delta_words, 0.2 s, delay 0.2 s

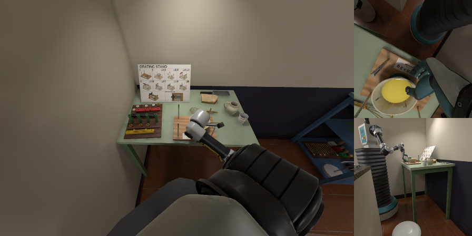R 131 616 432, 12 64 76, -13 77 -62, 37, tips 15 19 124, 21 72 125, 4 71 125, -13 71 122, -28 73 109. Base. Head -36 49. Camera 1548, 0 75 66, 100 0 0

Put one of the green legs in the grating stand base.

R left 1 up 16 near 11 close 2t500503501i500500500m500500500r501501499l500501500 B500500500
